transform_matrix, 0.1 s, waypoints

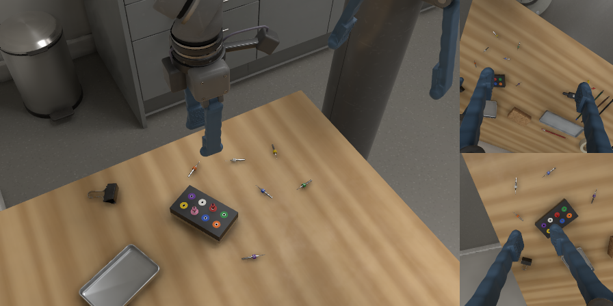R 510 -26 160, -2 -1 -100, 43 90 -2, 42. L 381 167 323, 0 0 -100, 0 100 0, 124. Camera 859 319 716, -48 -40 -78, -65 76 0
right matrix: -0.904 0.427 -0.021 0.510 0.427 0.904 -0.010 -0.026 0.015 -0.018 -1.000 0.160; gripper: 0.042
left matrix: -1.000 -0.002 0.000 0.381 -0.002 1.000 0.000 0.167 0.000 0.000 -1.000 0.323; gripper: 0.124

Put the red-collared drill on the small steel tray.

right matrix: -0.786 0.619 -0.001 0.548 0.619 0.786 -0.002 0.010 0.000 -0.002 -1.000 0.084; gripper: 0.016
left matrix: -1.000 -0.002 -0.001 0.381 -0.002 1.000 -0.001 0.167 0.001 -0.001 -1.000 0.323
